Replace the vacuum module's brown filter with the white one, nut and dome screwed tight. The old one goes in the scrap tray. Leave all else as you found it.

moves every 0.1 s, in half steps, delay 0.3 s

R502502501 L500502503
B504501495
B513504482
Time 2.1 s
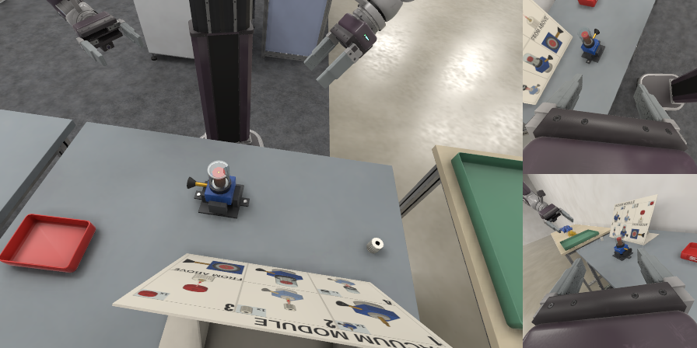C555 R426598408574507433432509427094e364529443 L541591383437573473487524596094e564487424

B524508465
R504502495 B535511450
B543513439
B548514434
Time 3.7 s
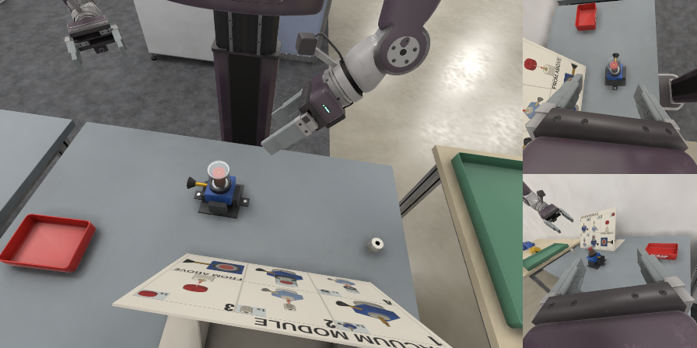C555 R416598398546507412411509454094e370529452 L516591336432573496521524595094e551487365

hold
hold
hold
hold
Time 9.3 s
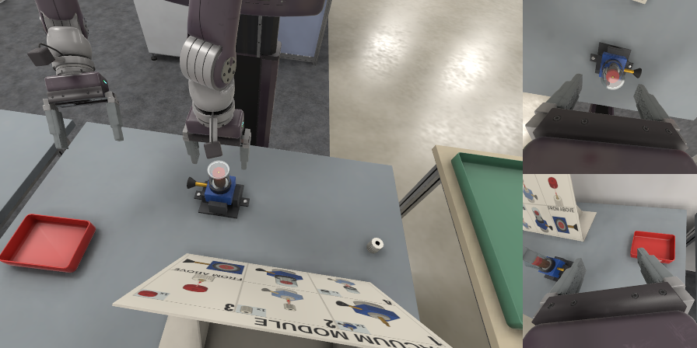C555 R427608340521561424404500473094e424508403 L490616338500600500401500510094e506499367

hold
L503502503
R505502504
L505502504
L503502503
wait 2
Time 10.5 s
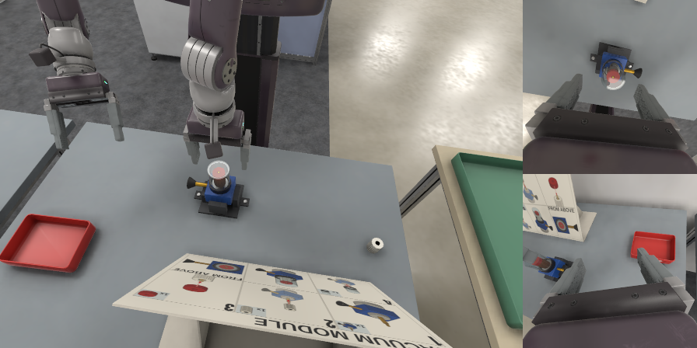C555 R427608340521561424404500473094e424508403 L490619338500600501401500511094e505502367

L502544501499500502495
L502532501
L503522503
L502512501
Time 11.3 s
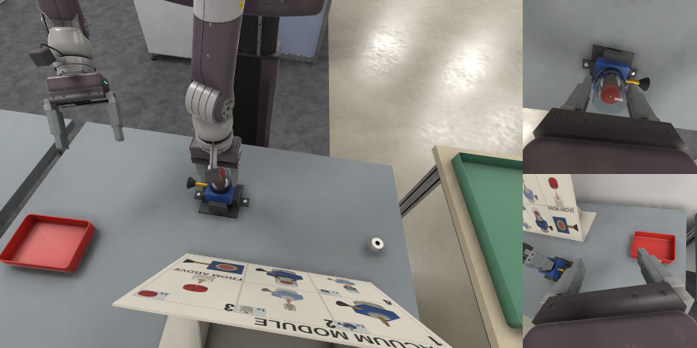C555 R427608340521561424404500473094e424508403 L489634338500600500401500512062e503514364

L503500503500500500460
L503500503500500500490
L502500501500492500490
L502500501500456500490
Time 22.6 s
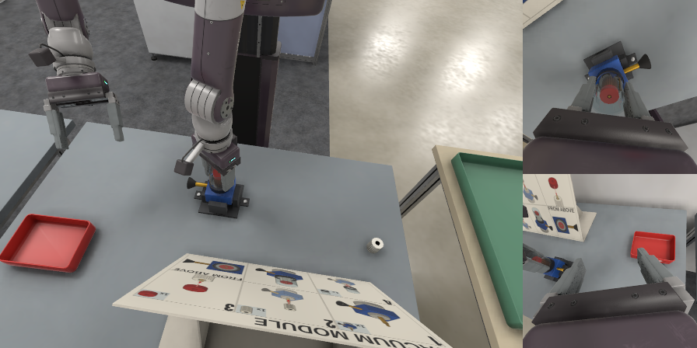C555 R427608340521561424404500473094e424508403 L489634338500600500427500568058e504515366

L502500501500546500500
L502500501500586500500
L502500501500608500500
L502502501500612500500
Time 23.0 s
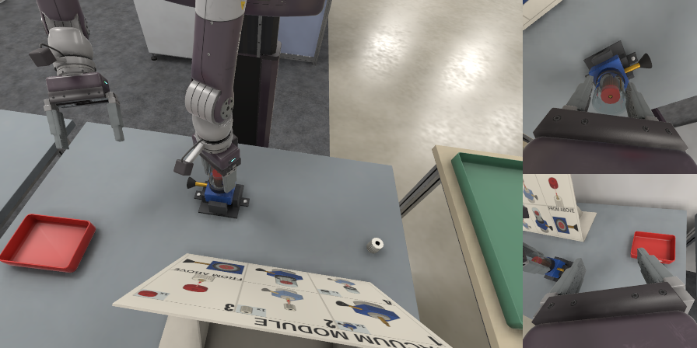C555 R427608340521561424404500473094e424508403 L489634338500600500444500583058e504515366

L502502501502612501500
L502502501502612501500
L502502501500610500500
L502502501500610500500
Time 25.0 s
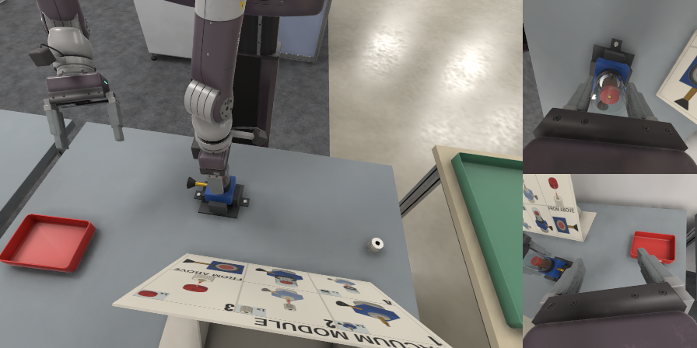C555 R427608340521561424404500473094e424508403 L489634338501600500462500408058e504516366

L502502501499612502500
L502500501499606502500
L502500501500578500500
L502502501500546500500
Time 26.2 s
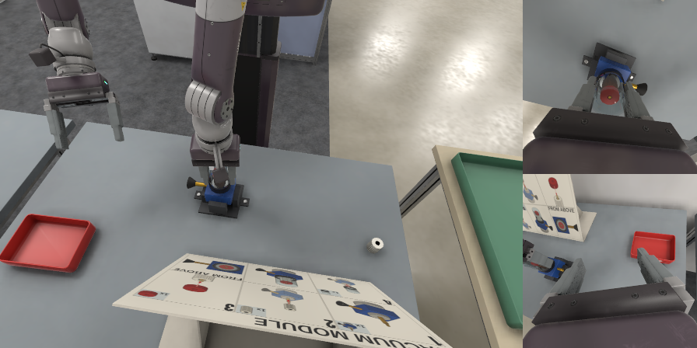C555 R427608340521561424404500473094e424508403 L489634338500600500400500497049e504516366

L503502503500454500490
L502502504500412500500
L502502504500392500500
L500502503500390500500
L500502503500388500500
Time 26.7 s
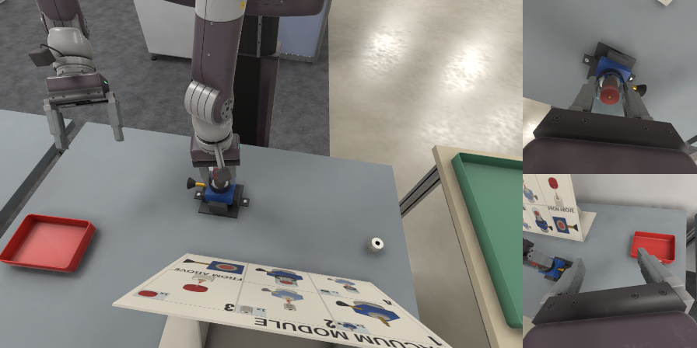C555 R427608340521561424404500473094e424508403 L489634338500600500403500474048e504516366

L500502503500388500500
R502502501 L502502501500388500500
L502502501500390500500
L502502501500390500500
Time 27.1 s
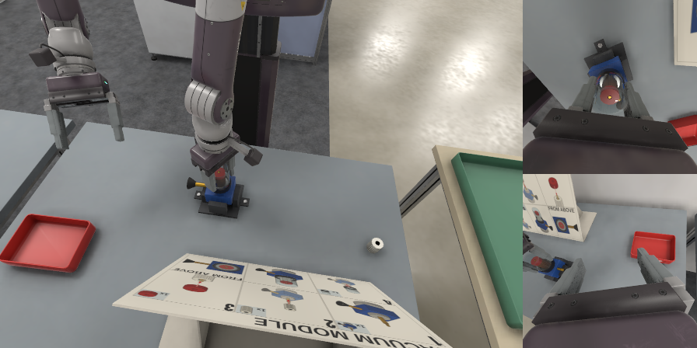C555 R427608340521561424404500473094e424508403 L489634338500600500454500411048e504516366

L502502501500388500500
L502502501500388500500
L502502501500390500500
L502502501500388500500
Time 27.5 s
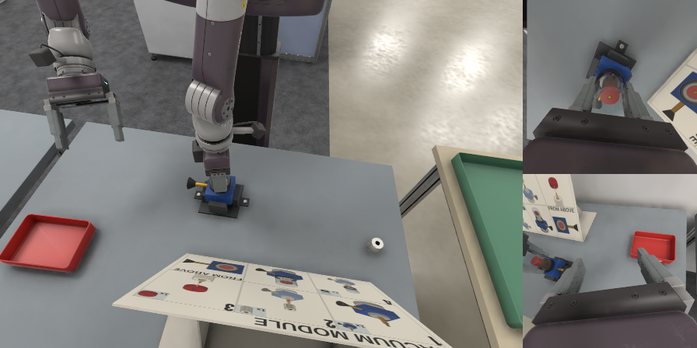C555 R427608340521561424404500473094e424508403 L489634338500600500534500406048e504516366

L502502501500388500500
L502502501500390500500
L502502501500390500500
L503502500500388500500
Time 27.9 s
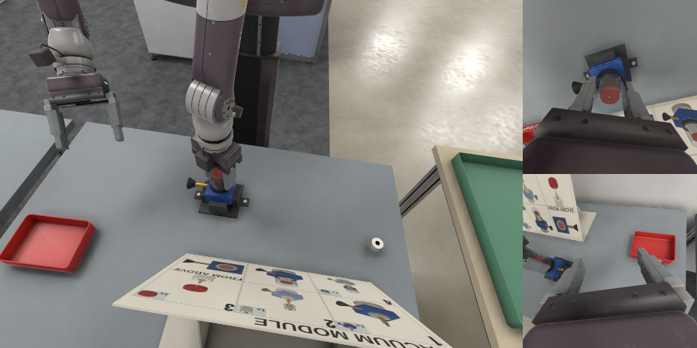C555 R427608340521561424404500473094e424508403 L489634338500600500596500471048e504516366

L503502500500388500500
L503502500500388500500
L503502500500390500500
L504502501500390500500
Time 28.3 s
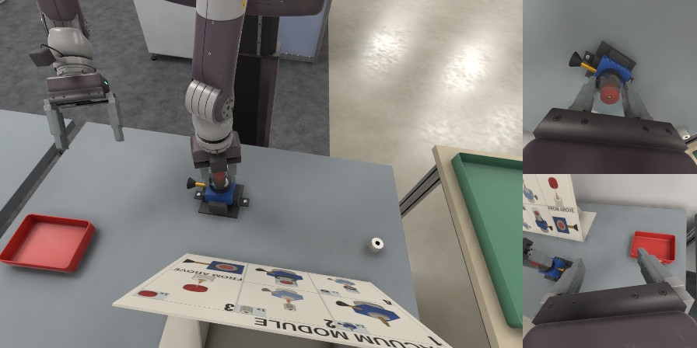C555 R427608340521561424404500473094e424508403 L489634338500600500586500551048e504516366

L504502501500388500500
L504502501501388498500
L503502503501388498500
L503502503500388500500
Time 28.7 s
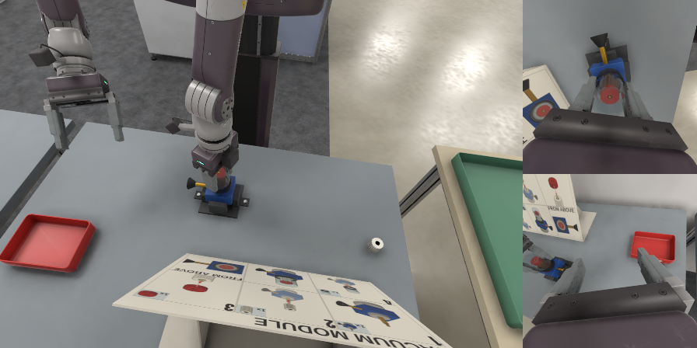C555 R427608340521561424404500473094e424508403 L489634338499600500521500598048e504515366

L503502503500394500500
L503502503500422500500
L503502503500452500500
L503502503500478500500
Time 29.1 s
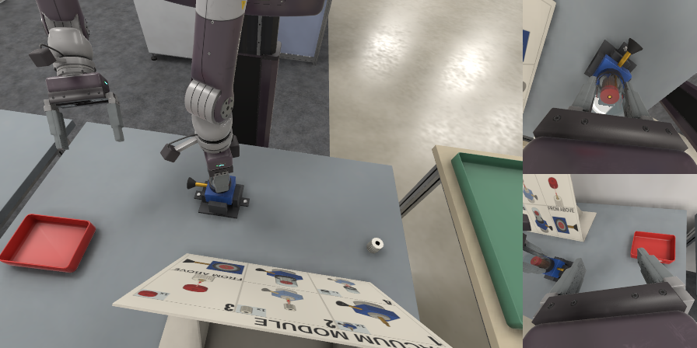C555 R427608340521561424404500473094e424508403 L489634338500600500443500582048e504515366

hold
hold
L503502503500500500510
hold
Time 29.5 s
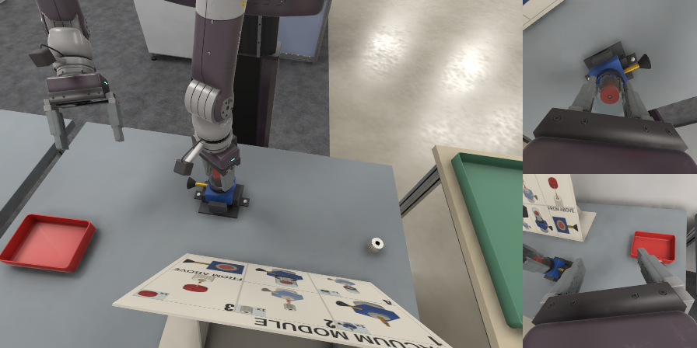C555 R427608340521561424404500473094e424508403 L489634338500600500427500568048e504515366

hold
hold
L502500501500506500500
L502500501500542500500
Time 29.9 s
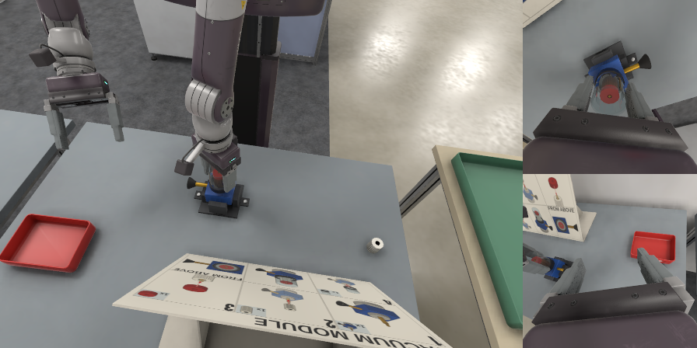C555 R427608340521561424404500473094e424508403 L489634338500600500427500568058e504515366

L502502501500580500500
L502502501500598500500
L502502501500602500500
L502502501500602500500
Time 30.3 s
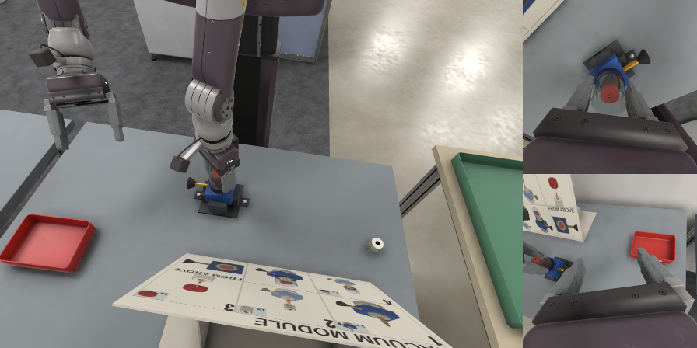C555 R427608340521561424404500473094e424508403 L489634338500600500450500587058e504515366

L502502501502600501500
L502502501502600501500
L502502501500602500500
L502502501500602500500
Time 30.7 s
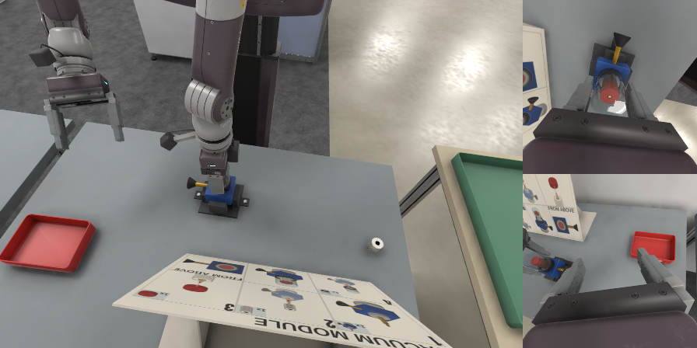C555 R427608340521561424404500473094e424508403 L489634338500600500523500597058e504516366

L502500501500602500500
L502500501500602500500
L502502501500600500500
L502502501500600500500
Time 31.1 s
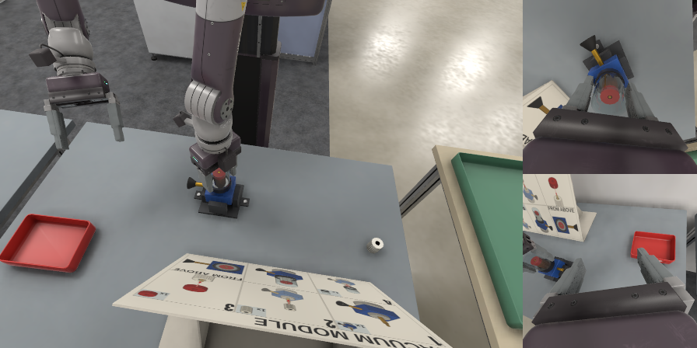C555 R427608340521561424404500473094e424508403 L489634338500600500588500547058e504516366

L502502501500602500500
L502502501502602501500
L503502503502596501500
L502502501500574500500
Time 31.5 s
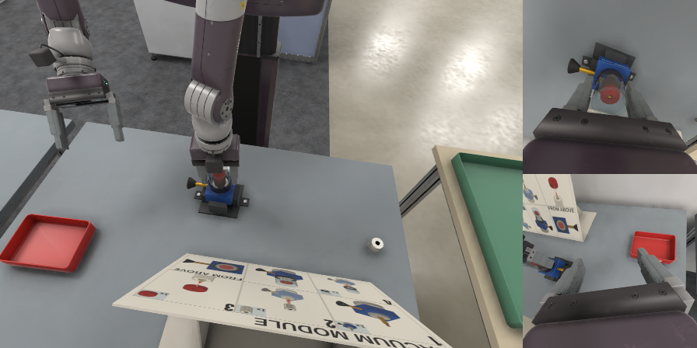C555 R427608340521561424404500473094e424508403 L489634338500600500599500483058e504516367

L502500501500546500500
L502500501500522500500
hold
hold
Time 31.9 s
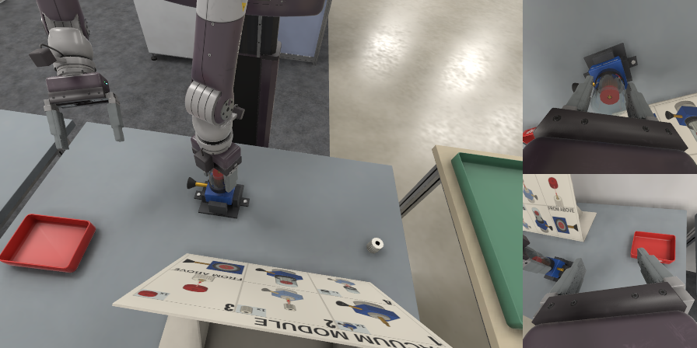C555 R427608340521561424404500473094e424508403 L489634338500600501575500434058e504516366

L502502501500498500460
L502502501500498500460
L502502501499500502460
L502502501499500502490
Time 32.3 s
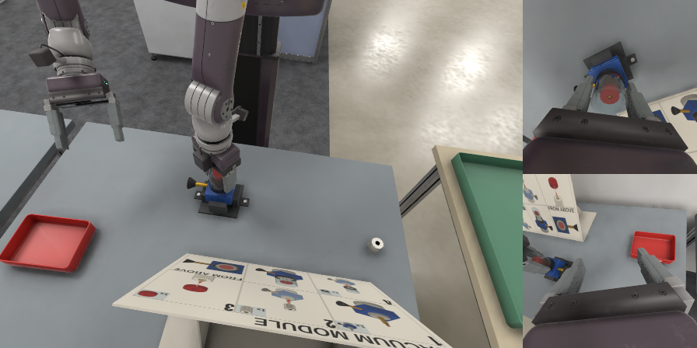C555 R427608340521561424404500473094e424508403 L489634338500600501573500432048e504516366

L502502501500492500490
L502502501500458500490
L502502501499420502500
L502502501500402500500
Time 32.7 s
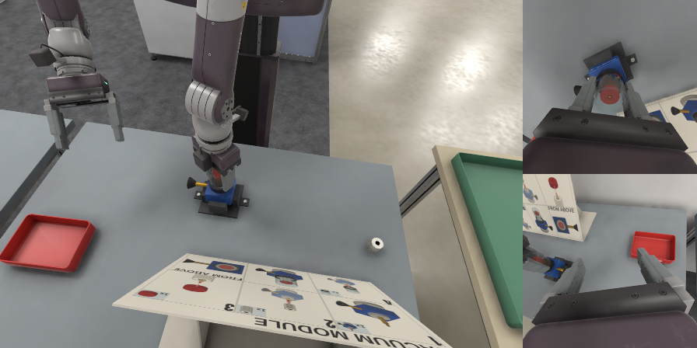C555 R427608340521561424404500473094e424508403 L489634338500600501577500436048e504516366

L502502501500400500500
L502502501498400499500
L502502501498398499500
L502502501500398500500
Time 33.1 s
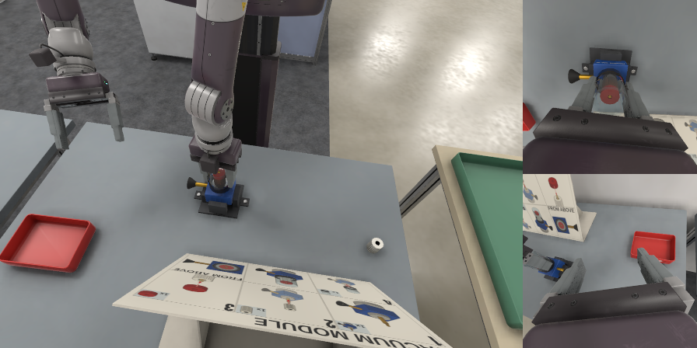C555 R427608340521561424404500473094e424508403 L489634338500600501600500493048e504516366

L502502501500398500500
L503502503498400499500
L503502503498400499500
L502502501500398500500
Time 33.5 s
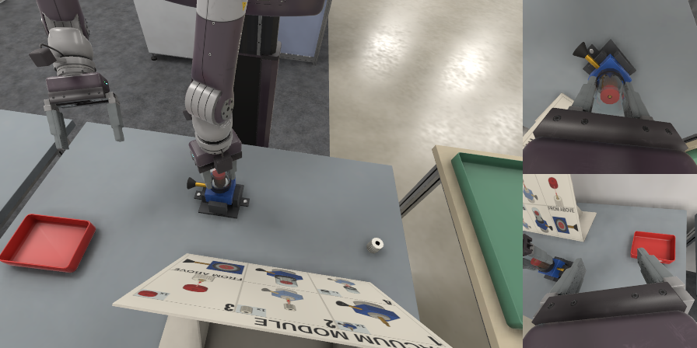C555 R427608340521561424404500473094e424508403 L489634338500600500577500564048e504516366

L502502501500398500500
L503502503500398500500
L503502503500398500500
L502500501501398498500
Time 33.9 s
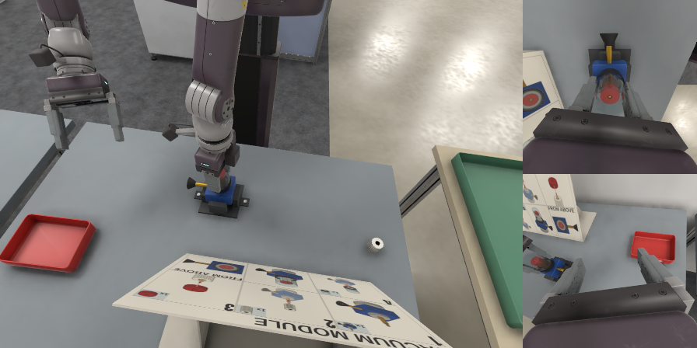C555 R427608340521561424404500473094e424508403 L489634338499600500503500600048e504516367

L502498501501404498500
L502496501498428499500
L502496501497454500500
L502498501500478500500
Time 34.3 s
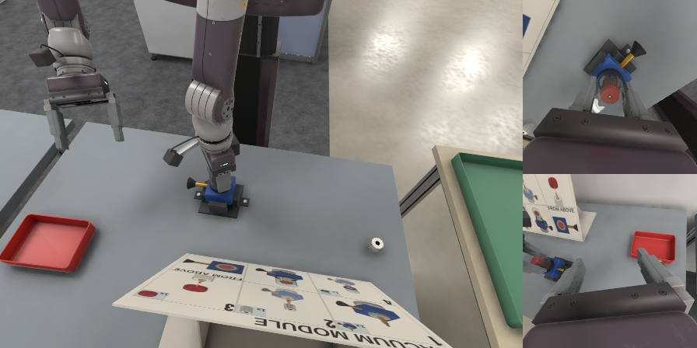C555 R427608340521561424404500473094e424508403 L489634338500600501442499582048e504516367

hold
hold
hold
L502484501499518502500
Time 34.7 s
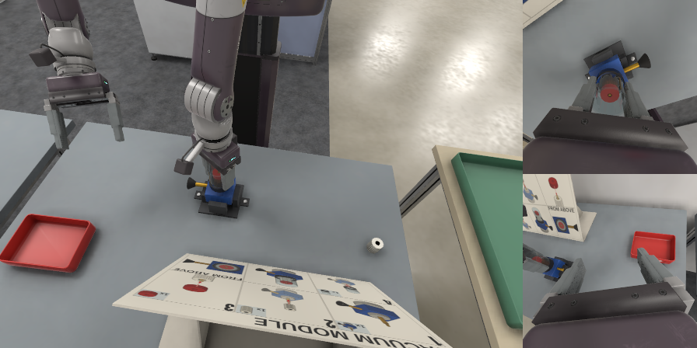C555 R427608340521561424404500473094e424508403 L489633338500600500426500568048e504515367

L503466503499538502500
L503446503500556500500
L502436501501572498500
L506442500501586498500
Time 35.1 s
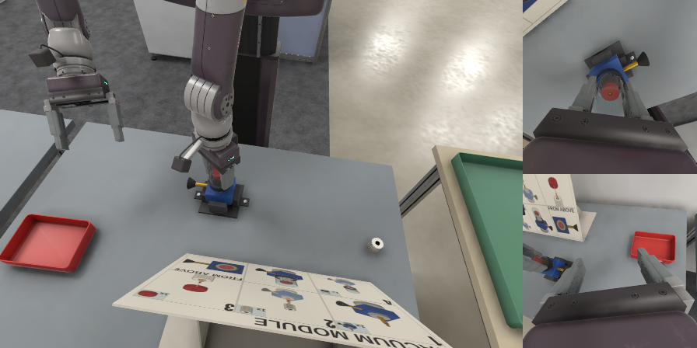C555 R427608340521561424404500473094e424508403 L489629338500600500436500577049e505512368

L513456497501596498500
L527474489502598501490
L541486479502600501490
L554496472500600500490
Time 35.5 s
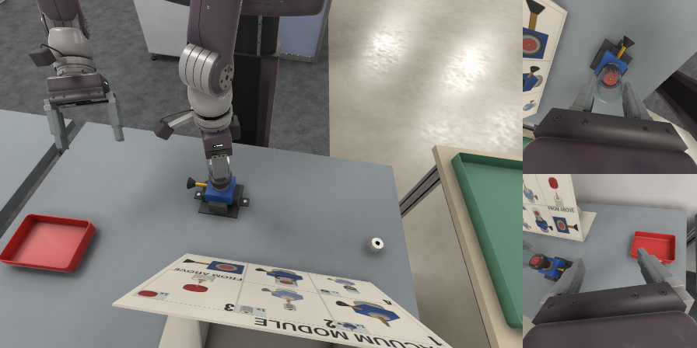C555 R427608340521561424404500473094e424508403 L490617337500600500493500600048e507502370

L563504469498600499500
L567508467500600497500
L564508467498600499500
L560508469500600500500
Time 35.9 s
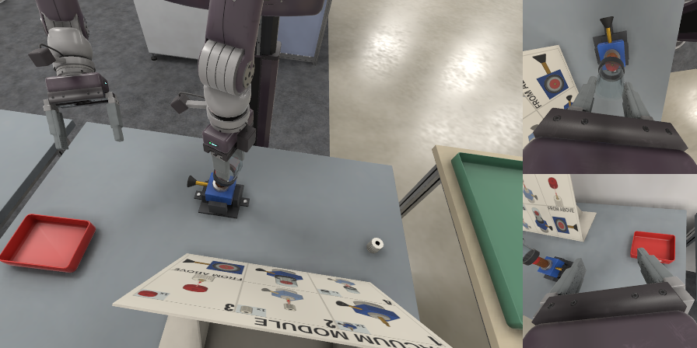C555 R427608340521561424404500473094e424508403 L502616331499600500569500573048e514501367

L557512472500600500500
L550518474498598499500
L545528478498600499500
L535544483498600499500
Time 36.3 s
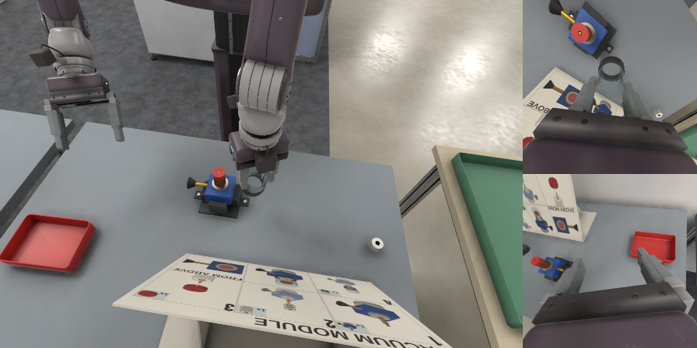C555 R427608340521561424404500473094e424508403 L514618325500600501600500507048e522503363

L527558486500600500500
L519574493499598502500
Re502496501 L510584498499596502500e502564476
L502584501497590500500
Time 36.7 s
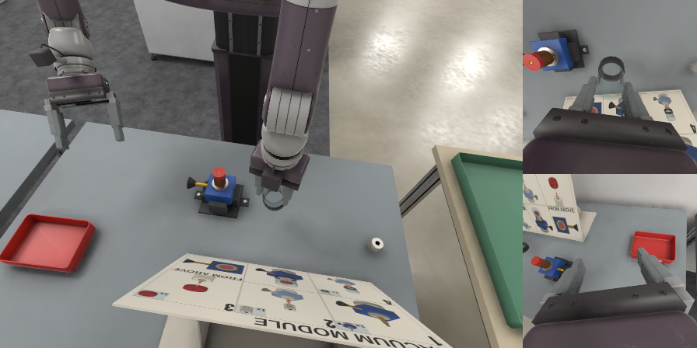C555 R427608340521561424404500473094e424508403 L521628321500600501578501438048e527512359

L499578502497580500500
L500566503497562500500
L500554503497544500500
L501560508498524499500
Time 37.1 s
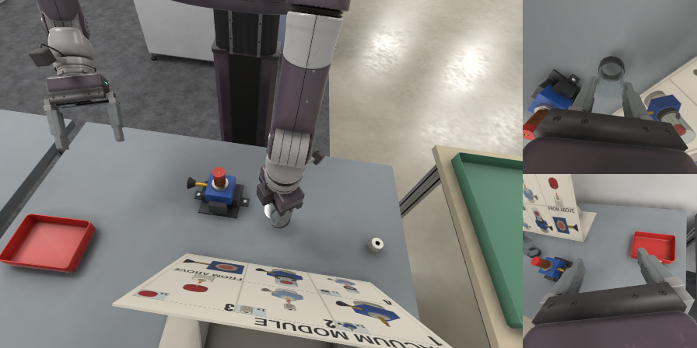C555 R427608340521561424404500473094e424508403 L522643320500600501532501405048e527527355

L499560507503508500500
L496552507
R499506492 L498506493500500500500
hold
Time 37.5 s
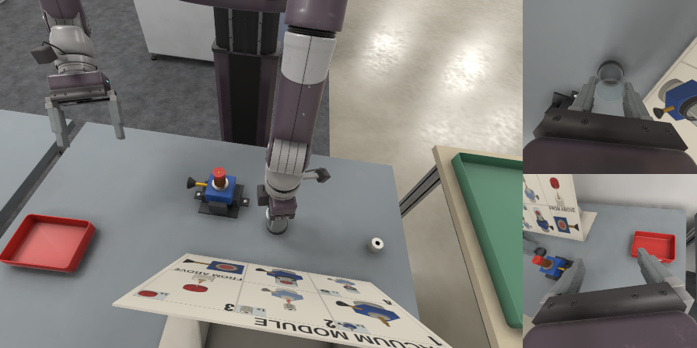C555 R427608341521561423404500473094e424508403 L523647320500600499511499401049e528531355

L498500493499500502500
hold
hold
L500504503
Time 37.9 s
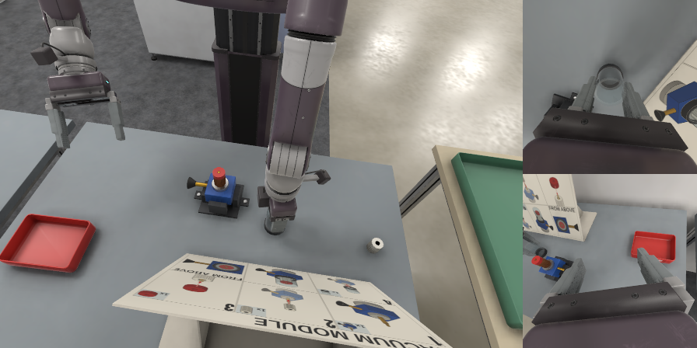C555 R427609340521561424404500473094e424509403 L522646319500600499511499401048e528531355

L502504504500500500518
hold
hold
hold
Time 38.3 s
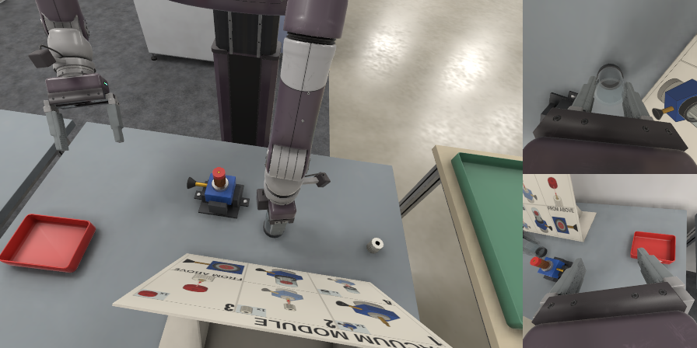C555 R427608340521561424404500473094e424508403 L522647319500600500511500401063e528531355

L500500500
L499488502499510502500
L500476503499522502500
L500462503500534500500
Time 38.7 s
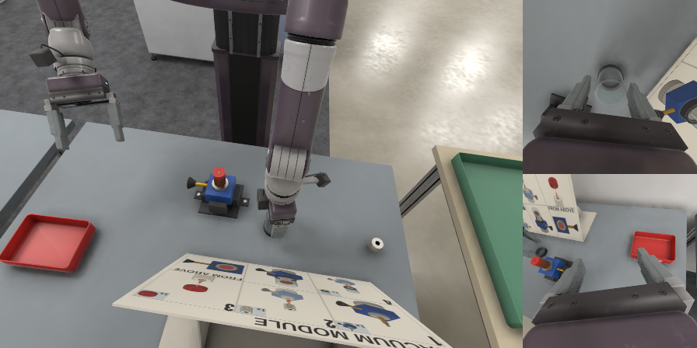C555 R427608340521561424404500473094e424508403 L522647319500600500511500401066e528531355

L500450503501546498500
L499430502500568500500
L495416503500590500497
L478420513500600500500
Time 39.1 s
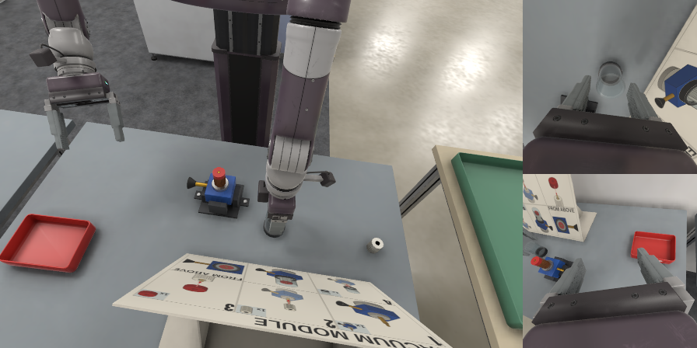C555 R427608340521561424404500473094e424508403 L522639319500600499487499401066e528523355

L460436526501600498495
L434462541503592500500
L415484552502584501496
L411500553502574501500
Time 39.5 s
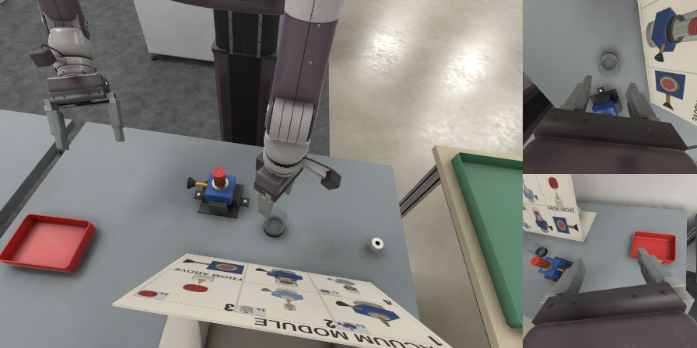C555 R427608340521561424404500473094e424508403 L518623321500600499426499432058e525508359

L416504550500566500497
L429504545502556501500
L441504536502546501500
L457504527502534501500
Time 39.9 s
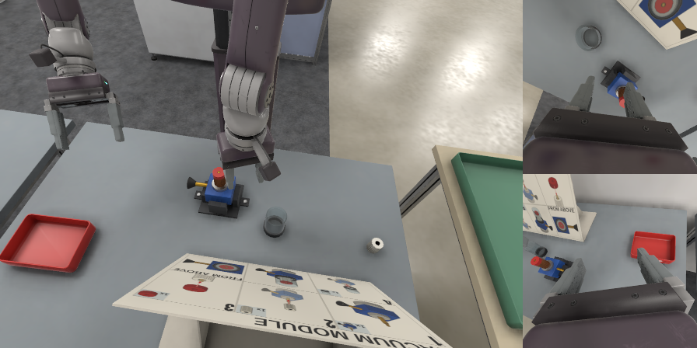C555 R427608340521561424404500473094e425508403 L497621332500600499401500488051e513504365

L472504518502524501500
L485502511
L496502505499504502500
hold
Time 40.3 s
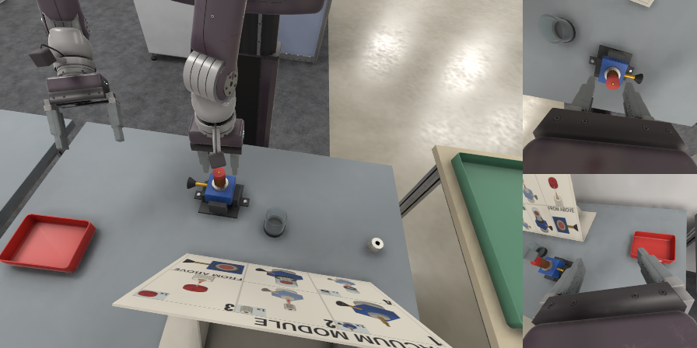C555 R427608340521561424404500473094e425508403 L489621337500600500401500511051e506505368

hold
hold
L502518504500500500497
L502536504500500500489
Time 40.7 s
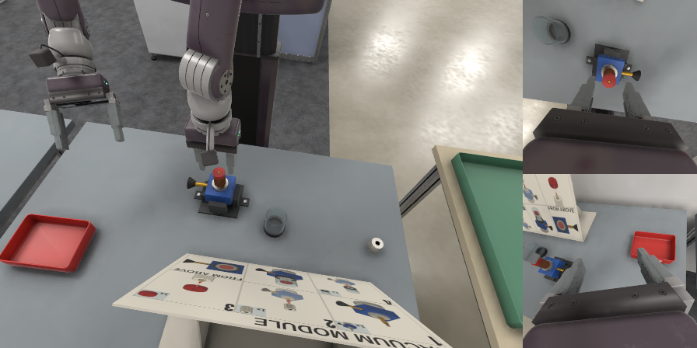C555 R427608340521561424404500473094e424508403 L489621337499600500401499512051e506504368

L503538503
R502502501 L503528503
L503516503
hold
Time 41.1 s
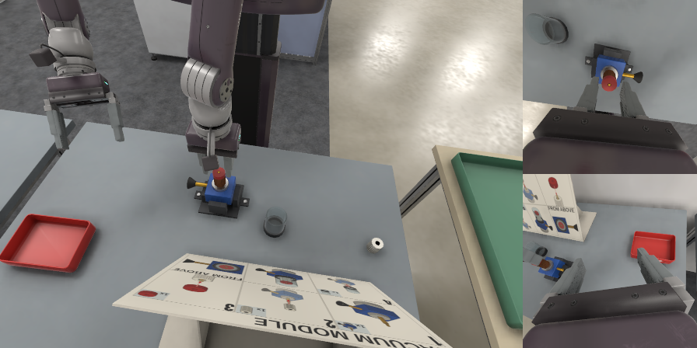C555 R427608340521561424404500473094e424508403 L489627338500600500401500512040e505509367

hold
L502500501500500500460
hold
hold
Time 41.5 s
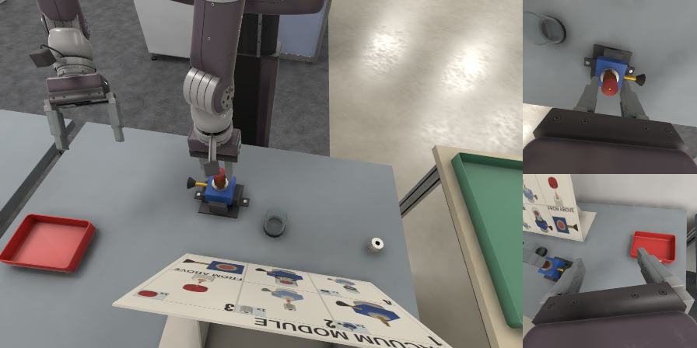C555 R427608340521561424404500473094e424508403 L489628338499600500401499512040e505510367

hold
L502502501500492500500
L502502501500456500500
L502502501500416500500
L502502501500396500500
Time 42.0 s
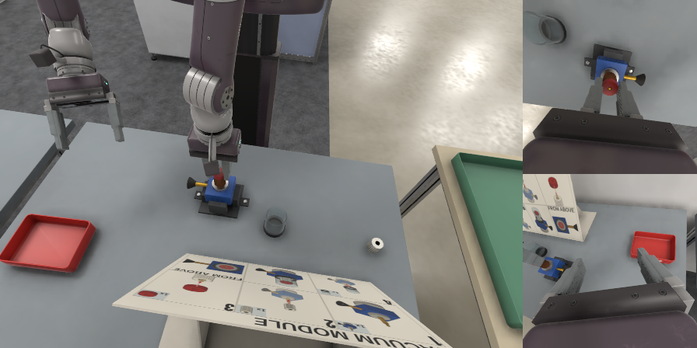C555 R427608340521561424404500473094e424508403 L489628338500600500400500510028e505510367

L502500501500394500500
L502500501500394500500
L502500501500394500500
L502500501500394500500
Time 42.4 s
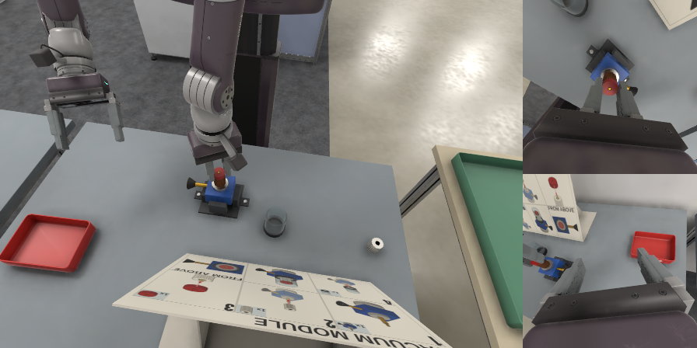C555 R427608340521561424404500473094e424508403 L489628338500600500417500444028e505510367

L502500501500392500500
L502500501500392500500
L502500501500394500500
L502500501500394500500
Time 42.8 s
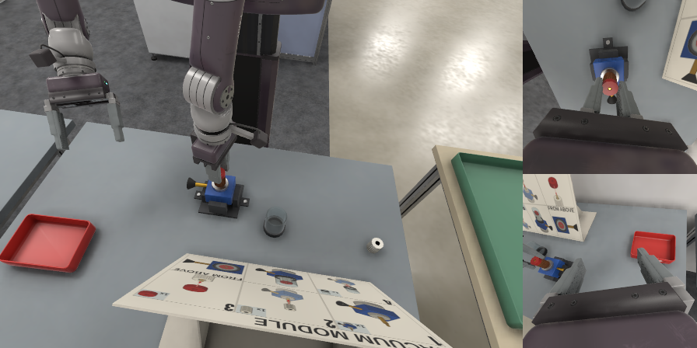C555 R427608340521561424404500473094e424508403 L489628338500600500482500402028e505510367

L502500501500394500500
L502500501500394500500
L502500501500394500500
L502500501500394500500
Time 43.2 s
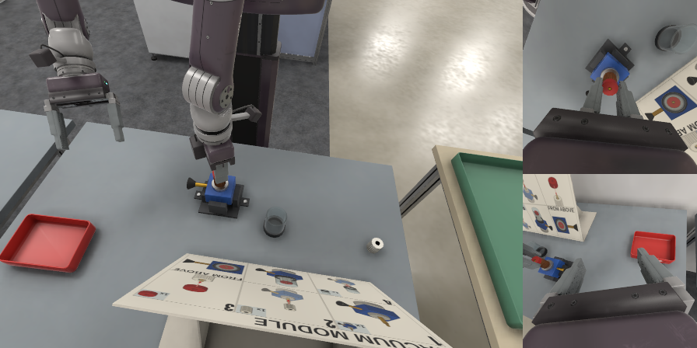C555 R427608340521561424404500473094e424508403 L489628338500600500557500418028e504510367

L502500501500392500500
L502500501500394500500
L502500501500394500500
L502500501500394500500
